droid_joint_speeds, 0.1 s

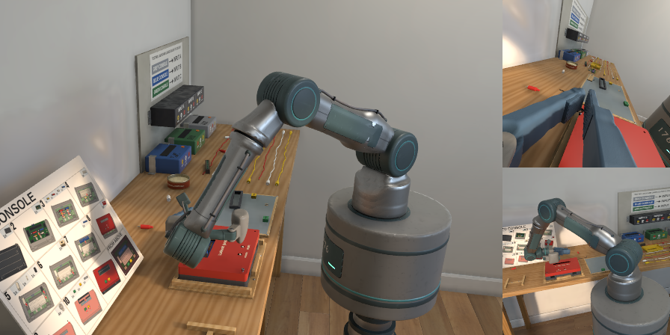R joints -25 58 85 -54 101 -30, 549 22 99, -19 -96 -19, -98 19 1, 4. Torso joints 130. Base. Camera 680 1176 660, -21 -91 -35, -98 21 4

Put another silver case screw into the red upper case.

[-0.36, 0.12, -0.29, -0.17, 0.01, -0.18, 0.96, 0.000, 0.000, 0.000, 0.00]
